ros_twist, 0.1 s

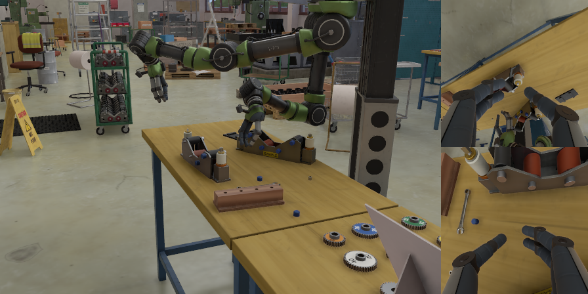R 365 121 96, 19 41 -89, 64 -74 -20, 26, tips 0 -22 146, 12 21 147, -12 21 147. L 719 40 249, -25 5 -97, -7 -100 -3, 31, tips 0 25 146, 12 -23 147, -12 -24 146. Base. Camera 234 1743 595, 14 -94 -30, -99 -15 0

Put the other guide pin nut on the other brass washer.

right_twist: {linear: {x: -0.067, y: 0.035, z: -0.008}, angular: {x: -0.11, y: 0.09, z: 0.00}}
right_gripper: {position: 0.023}
right_thumb: {thumb_x: 0.000, thumb_y: 0.024, thumb_z: -0.005}
right_index: {index_x: 0.000, index_y: -0.019, index_z: -0.005}
right_middle: {middle_x: 0.000, middle_y: -0.013, middle_z: -0.005}
left_twist: {linear: {x: 0.018, y: 0.078, z: 0.010}, angular: {x: 0.00, y: 0.01, z: 0.13}}
left_gripper: {position: 0.031}
left_thumb: {thumb_x: 0.000, thumb_y: 0.000, thumb_z: 0.000}
left_index: {index_x: 0.000, index_y: 0.000, index_z: 0.000}
left_middle: {middle_x: 0.000, middle_y: 0.000, middle_z: 0.000}
cmd_vel: {linear: {x: 0.000, y: 0.000}, angular: {z: 0.00}}
